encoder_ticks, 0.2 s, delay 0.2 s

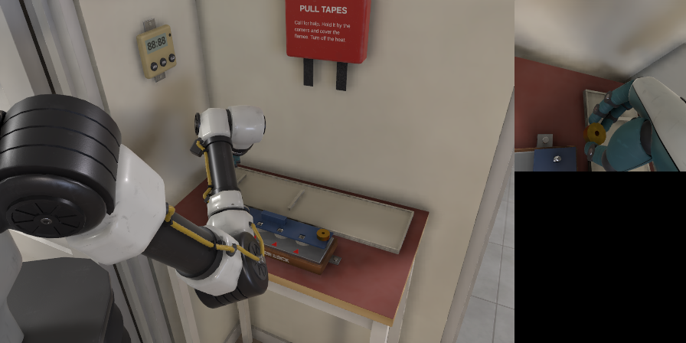R joints 19 23 97 37 -80 -21, 522 -315 961, 1 -1 -100, 90 43 1, 19, tips 15 29 124, 24 63 126, 6 63 125, -10 41 57, -22 41 51. Torso joints 452. Base. Camera -312 -335 1525, 84 -6 -54, -11 -99 -6
2260,2311,3153,2469,1138,1810,19,15,29,124,24,63,126,6,63,125,-10,41,57,-22,41,51,452,0,0,2048

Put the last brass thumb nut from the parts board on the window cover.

2189,2387,3204,2622,1137,1704,4,17,46,118,22,52,123,5,55,122,-11,42,56,-21,41,51,452,0,0,2048
